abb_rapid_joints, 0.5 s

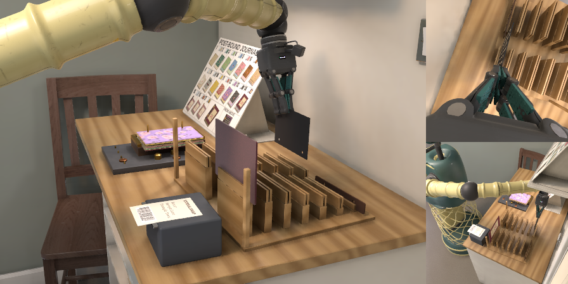R joints 112 -2 66 60 107 92 130, 882 128 165, 9 -30 -95, -96 -26 -1, 1. Torso joints 516. Base. Camera 505 -993 463, 17 93 -31, 98 -18 0
MoveAbsJ [111.8,-1.6,65.5,60.2,107.1,92.2,130.1], vmax, fine, tool0;
g_MoveTo 0.8;
Set_torso [515.9];
Set_base [0.0,0.0,0.0];

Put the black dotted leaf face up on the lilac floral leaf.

MoveAbsJ [114.0,9.3,74.4,79.3,108.0,79.1,124.5], vmax, fine, tool0;
g_MoveTo 0.0;
Set_base [0.1,0.1,0.0];
